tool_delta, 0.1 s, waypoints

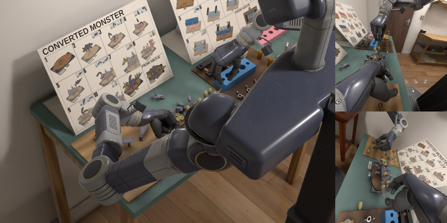R 203 1229 1292, 1 100 -1, -97 0 -26, 16, tips 15 31 125, 24 62 125, 6 63 126, -10 40 66, -21 39 59. L 38 1265 1064, 58 70 -41, -57 0 -82, 13, tips 15 -27 125, 15 -67 126, 7 -44 74, -10 -40 66, -21 -39 60. Base. Camera 1345, 1 73 68, 100 -1 0

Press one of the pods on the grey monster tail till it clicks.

R502505500499500489499t500500500i500500500m500500500r500500500l501500500 L500500501500500499499t500499500i501500500m500500500l499500499 B500500500
